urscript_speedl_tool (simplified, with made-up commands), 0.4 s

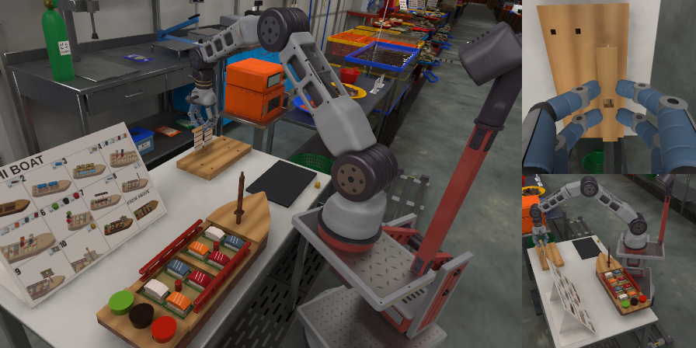R -168 541 1212, 1 100 0, -88 1 48, 14, tips 18 -15 145, 18 14 145, -18 15 145, -18 -15 145. Base. Camera 1507, 5 52 85, 100 -10 0

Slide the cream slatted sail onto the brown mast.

speedl(in_tool([0.045, -0.051, -0.165, 0.00, 0.00, 0.00]), a=5)
rq_move(255)
set_thumb([0.000, 0.000, 0.000])
set_index([0.000, 0.000, 0.000])
set_middle([0.000, 0.000, 0.000])
set_ring([0.000, 0.000, 0.000])
set_base([0.000, 0.000, 0.000])
